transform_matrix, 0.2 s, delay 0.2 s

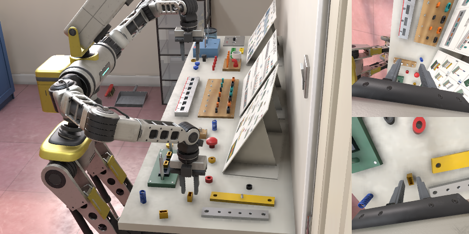R 452 -272 39, 0 0 -100, 100 -3 0, 31. L 372 291 288, 0 0 -100, 100 2 0, 47. Base. Camera 709 -1606 986, -19 87 -45, 98 19 -5
right matrix: 0.025 1.000 -0.001 0.452 1.000 -0.025 -0.001 -0.272 -0.001 -0.001 -1.000 0.039; gripper: 0.031
left matrix: -0.018 1.000 0.000 0.372 1.000 0.018 0.002 0.291 0.002 0.000 -1.000 0.288; gripper: 0.047
base: 0.000 0.000 0.000

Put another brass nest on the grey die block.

right matrix: 0.028 1.000 0.000 0.452 1.000 -0.028 -0.002 -0.272 -0.002 0.000 -1.000 0.025
